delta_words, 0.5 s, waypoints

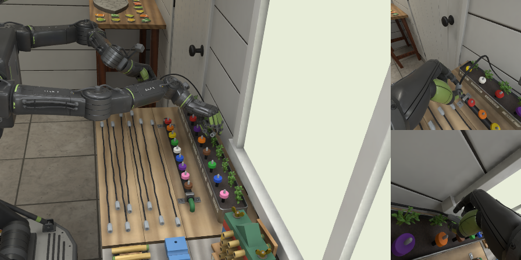R 136 817 1306, 35 90 -26, 89 -41 -21, 13, tips 15 27 124, 15 67 125, 6 44 74, -10 40 66, -21 39 60. L -86 769 1527, 62 77 -16, -21 -2 -98, 2, tips 15 -35 124, 16 -60 125, 6 -45 63, -10 -43 56, -22 -42 51. Base. Camera 936, 5 53 85, 100 -9 0

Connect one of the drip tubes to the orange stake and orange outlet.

R right 1 down 5 tipaway 0 close 8t500506500i500496500m500500499l500500499 L right 0 close 2t500493498i501507498m500500501r500500500l500500500 B500500500
